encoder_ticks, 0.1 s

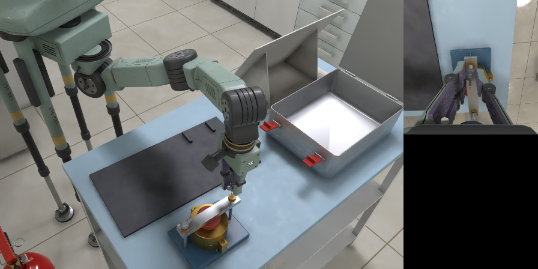R joints -10 112 79 48 80 112 74, 828 -171 169, 0 0 -100, 90 -44 0, 15. Torso joints 573. Base. Camera 1025 -643 862, -36 59 -72, 85 53 1
1935,3322,2949,2591,2961,3327,2895,15,573,0,0,2048

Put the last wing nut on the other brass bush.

1933,3318,2949,2600,2961,3323,2895,0,573,0,0,2048
